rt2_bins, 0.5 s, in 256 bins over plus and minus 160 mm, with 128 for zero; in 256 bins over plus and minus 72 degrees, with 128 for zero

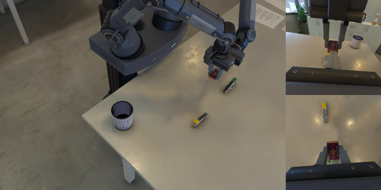R 477 -29 957, 0 1 -100, -100 -10 0, 30. L 471 15 945, 10 -97 -22, -100 -10 1, 0. Base. Camera 864 -846 1923, -43 43 -79, 71 70 0

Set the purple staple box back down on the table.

0 150 116 122 128 128 160 187 124 173 136 128 128 128 162 128 128 128
